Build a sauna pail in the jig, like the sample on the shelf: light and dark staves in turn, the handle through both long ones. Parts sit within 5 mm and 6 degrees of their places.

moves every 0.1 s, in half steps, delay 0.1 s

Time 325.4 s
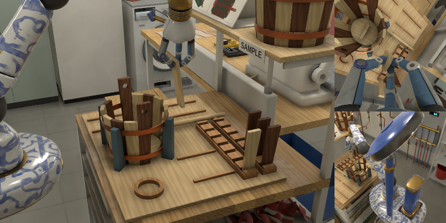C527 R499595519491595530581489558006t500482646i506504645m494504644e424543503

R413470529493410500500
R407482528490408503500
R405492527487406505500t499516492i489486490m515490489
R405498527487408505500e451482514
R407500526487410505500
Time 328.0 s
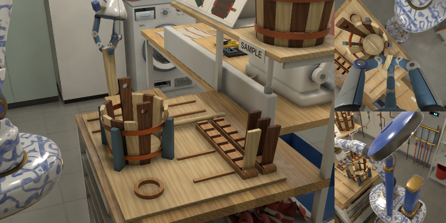C527 R453595535485594469437515576006t500481646i507503645m496504644e397533505

R503528498t499517491
R504524495499500498500t499517491i489487490
R504518495498500497500t499517491
R502514496496500498500t499518491
R502514496496500498500t499518491
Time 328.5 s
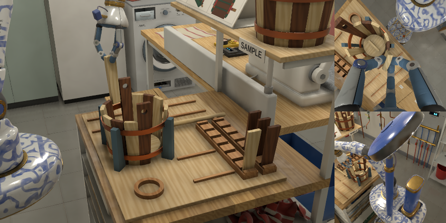C527 R454601534487594467438518576006t500481646i507503645m496504644e398533505

R504528495t499518491i489487491
R504544495t499517491e498504513
R504558495t499518491
R503566498t499518491
R502560496499500498500t499518491i488488491
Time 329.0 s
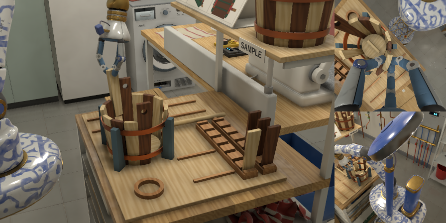C527 R455614533487593466438519576006t500481646i508503645m496504644e398535509

R502550496t499518491m512489489
R502538499t499517491
R502528499502500499500t499518491
R500522500504500502500t499518491m513490490
R499522498505500504500t499518491
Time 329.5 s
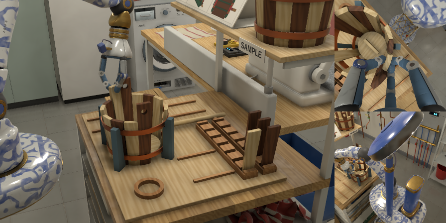C527 R455625533487593467438518576006t500481646i508503645m497504644e400536511

R502528499t499518491
R503534498t499518491
R502534499t499517491i488489491
R499526498499500498500t499517491
R499514498t499517491
